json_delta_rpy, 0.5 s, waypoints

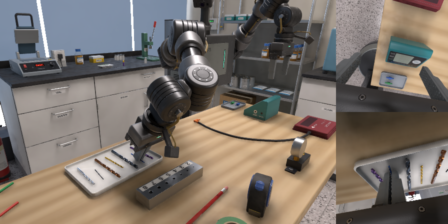R 405 -694 870, -51 -2 -86, 3 -100 1, 2. L 482 -65 1018, 0 0 -100, 0 -100 0, 110. Camera 850 -1013 1192, -68 65 -35, 69 73 1

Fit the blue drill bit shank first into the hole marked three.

{"right": {"position": {"x": 16.2, "y": 5.5, "z": 26.9}, "rotation": {"roll": -1.4, "pitch": -11.8, "yaw": -1.3}, "grip": 0.03}, "left": {"position": {"x": 0.3, "y": -0.5, "z": -0.1}}}
